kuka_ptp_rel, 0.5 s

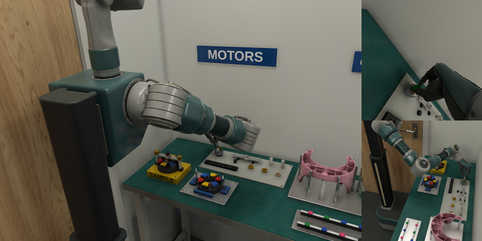R joints 54 25 -75 88 12 -82 56, 614 -81 71, 7 -36 -93, 100 3 6, 0, tips 15 37 124, 16 59 126, 7 45 63, -10 43 56, -22 42 51. Torso joints 770. Base. Camera -541 -541 737, 80 44 -41, 46 -89 -7

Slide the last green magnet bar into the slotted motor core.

PTP_REL {A1 -1.25, A2 -0.22, A3 -0.27, A4 -0.97, A5 -2.00, A6 1.13, A7 1.86}
